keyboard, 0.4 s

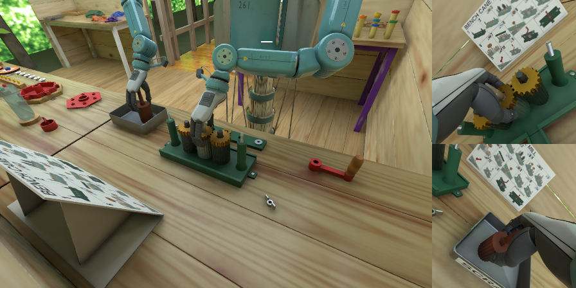R -323 412 751, 0 100 0, -50 0 -86, 46, tips 16 15 125, 22 77 125, 4 75 126. L -60 389 499, -4 100 0, 48 1 88, 46, tips 15 -15 125, 21 -77 126, 3 -74 126. Base. Camera 484, -4 64 76, 100 7 0

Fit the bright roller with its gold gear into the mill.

R> f4 z2 thumb -3 -38 11 index 1 25 6 middle -1 16 4 L> f7 z2 thumb -3 38 10 index 1 -26 7 middle -1 -15 4
